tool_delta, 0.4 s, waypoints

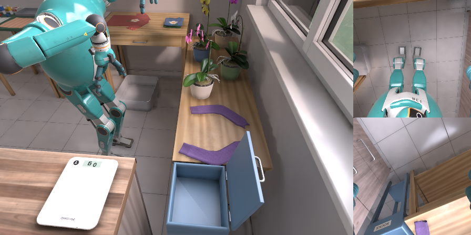R -291 507 772, -1 100 0, 51 0 86, 126, tips 0 -75 146, 12 74 147, -12 74 147. L -131 282 1041, 0 100 0, -25 0 -97, 126, tips 0 75 145, 12 -74 147, -12 -74 147. Base. Camera 1505, -1 69 73, 100 1 0

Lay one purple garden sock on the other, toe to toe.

R507518514499499496500i500500500m500500500 L500500502500500500500 B500500500
